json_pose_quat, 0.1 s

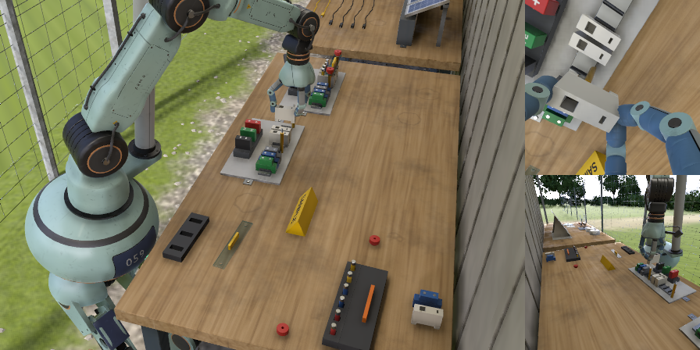R 201 485 143, -1 -1 -100, 94 34 -1, 35, tips 0 -59 146, 7 6 144, -4 7 144. Base. Camera 895 -664 935, -46 65 -60, 82 57 0
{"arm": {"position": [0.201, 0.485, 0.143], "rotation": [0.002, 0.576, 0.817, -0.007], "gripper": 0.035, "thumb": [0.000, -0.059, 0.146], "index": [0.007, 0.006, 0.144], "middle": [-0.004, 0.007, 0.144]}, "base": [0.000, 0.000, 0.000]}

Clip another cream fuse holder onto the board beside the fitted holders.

{"arm": {"position": [0.169, 0.526, 0.134], "rotation": [-0.008, 0.576, 0.818, -0.008], "gripper": 0.020, "thumb": [0.000, -0.031, 0.143], "index": [-0.006, -0.014, 0.131], "middle": [0.014, -0.008, 0.128]}}
